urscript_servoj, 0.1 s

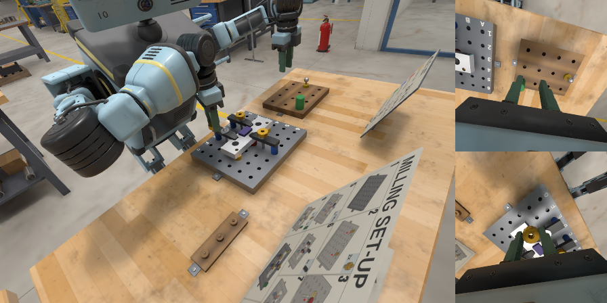R joints 128 20 -78 117 -78 99 -147, 372 -33 142, 1 0 -100, -92 40 -1, 32. L joints 142 74 -90 125 -71 105 -125, 379 343 168, -1 0 -100, -2 100 0, 34. Torso joints 366. Base. Camera 812 -376 508, -58 49 -65, 73 66 -15
servoj([2.2262, 0.3432, -1.3693, 2.0504, -1.3541, 1.7288, -2.5662]) # right
rq_move(180) # right
servoj([2.4860, 1.2915, -1.5641, 2.1863, -1.2448, 1.8264, -2.1889]) # left
rq_move(176) # left
set_torso([0.366])
set_base([0.000, 0.000, 0.0000])

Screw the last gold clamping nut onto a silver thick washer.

servoj([2.2030, 0.2300, -1.3942, 2.0040, -1.3889, 1.7004, -2.6274]) # right
rq_move(206) # right
servoj([2.4796, 1.2917, -1.5682, 2.1885, -1.2498, 1.8202, -2.1888]) # left
set_torso([0.368])
